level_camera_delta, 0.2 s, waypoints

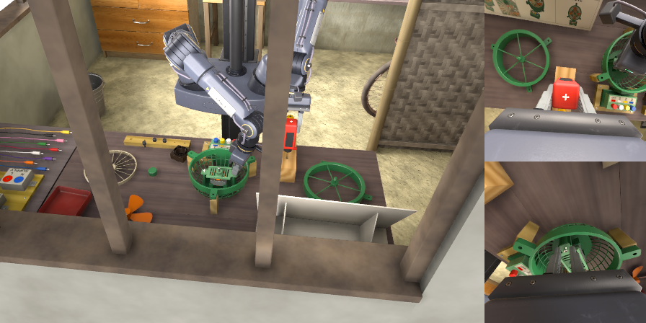R -5 998 1032, -23 97 12, -44 0 -90, 17. L 175 880 1111, -2 97 -26, -100 0 8, 42. Base. Camera 1085, 1 68 73, 100 -1 0

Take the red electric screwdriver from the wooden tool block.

R500467500499500499500 L500467500500500500487 B500500500
